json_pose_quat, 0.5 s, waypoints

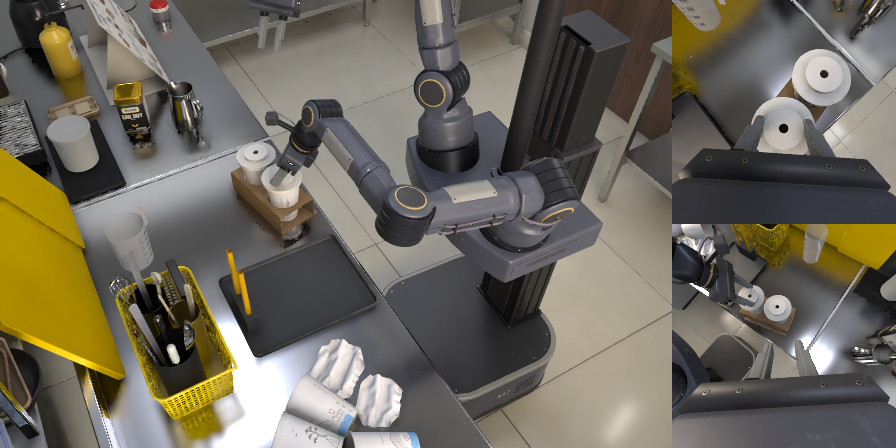R 418 -419 1136, 40 36 -84, 68 -74 0, 30. L 496 -196 944, 37 -33 -87, -67 -74 0, 57. Base. Camera 832 863 2009, -27 -60 -75, -90 43 -2
{"right": {"position": [0.418, -0.419, 1.136], "rotation": [0.101, -0.894, -0.349, -0.262], "gripper": 0.030}, "left": {"position": [0.496, -0.196, 0.944], "rotation": [0.093, 0.902, -0.348, 0.239], "gripper": 0.057}, "base": [0.000, 0.000, 0.000]}

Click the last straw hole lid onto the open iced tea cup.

{"left": {"position": [0.497, -0.196, 0.929], "rotation": [0.093, 0.902, -0.348, 0.237], "gripper": 0.053}}
